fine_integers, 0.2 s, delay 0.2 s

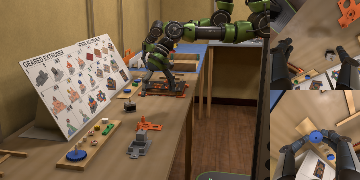R 541 -274 66, 0 -1 -100, -83 55 0, 30, tips 0 -22 145, 12 24 147, -12 25 146. L 370 327 97, 0 0 -100, 71 71 0, 122, tips 0 70 146, 12 -69 147, -12 -69 147. Base. Camera 146 1482 444, 26 -93 -28, -97 -26 -2
54093,-27385,6634,14802,-27668,108,2961,0,-2235,14456,1152,2367,14661,-1151,2506,14646,36975,32702,9684,12003,28989,28,12155,0,7002,14578,1151,-6864,14697,-1151,-6861,14678,0,0,0

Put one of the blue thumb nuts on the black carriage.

44892,-18572,7035,17986,-25576,-125,1467,0,-1114,14128,1152,1427,14443,-1152,1413,14344,36959,32714,9684,12001,28985,27,12149,0,6996,14583,1151,-6930,14705,-1152,-6928,14685,-1,-1,-1
